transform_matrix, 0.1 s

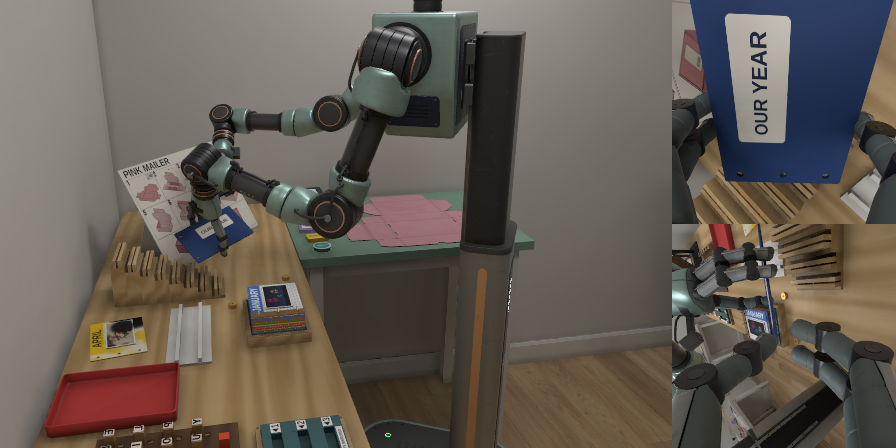R 578 14 215, -31 71 -63, 25 -58 -78, 10, tips 0 -14 146, 12 13 146, -12 13 146. L 541 152 140, 24 -43 -87, -81 41 -42, 105, tips 0 63 146, 12 -59 147, -12 -59 147. Base. Camera -225 1408 668, 31 -89 -33, -94 -33 -1
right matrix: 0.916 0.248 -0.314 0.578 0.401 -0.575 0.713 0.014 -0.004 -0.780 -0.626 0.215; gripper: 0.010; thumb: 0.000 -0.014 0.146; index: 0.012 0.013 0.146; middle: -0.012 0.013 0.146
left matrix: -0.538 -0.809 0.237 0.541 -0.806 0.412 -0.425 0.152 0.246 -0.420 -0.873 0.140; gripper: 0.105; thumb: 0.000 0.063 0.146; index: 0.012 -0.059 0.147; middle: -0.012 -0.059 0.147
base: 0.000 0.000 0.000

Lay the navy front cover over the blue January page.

right matrix: 0.916 0.248 -0.314 0.577 0.400 -0.576 0.713 0.014 -0.005 -0.779 -0.627 0.215
left matrix: -0.329 -0.916 0.229 0.490 -0.915 0.249 -0.319 0.182 0.235 -0.315 -0.920 0.132; gripper: 0.090; thumb: 0.000 0.053 0.147; index: 0.012 -0.051 0.148; middle: -0.012 -0.052 0.148
